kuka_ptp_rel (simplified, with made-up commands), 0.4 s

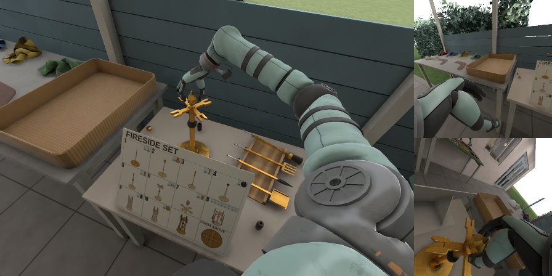R joints 48 67 -27 76 124 -88 -18, 544 -373 309, 0 0 -100, 60 80 0, 39, tips 12 13 105, 20 65 105, 6 66 105. L joints 14 77 -6 97 132 -65 24, 459 358 322, -11 -64 -76, -99 17 0, 46, tips 13 -10 105, 18 -68 105, 3 -69 105. Torso joints 291. Base. Head -39 44. Camera 95 -52 702, 51 -46 -73, -63 -78 5

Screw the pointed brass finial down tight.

R: PTP_REL {A1 10.92, A2 -7.95, A3 -3.59, A4 -20.04, A5 17.19, A6 -28.08, A7 -20.68}
R: GRIP(24.8)
R: SET_thumb({thumb_x 0.1, thumb_y 3.4, thumb_z 0.1})
R: SET_index({index_x 0.1, index_y -4.6, index_z 0.0})
R: SET_middle({middle_x 0.0, middle_y -4.9, middle_z 0.0})
L: PTP_REL {A1 -0.26, A2 0.15, A3 0.19, A4 0.31, A5 -0.04, A6 0.18, A7 0.07}
L: GRIP(46.8)
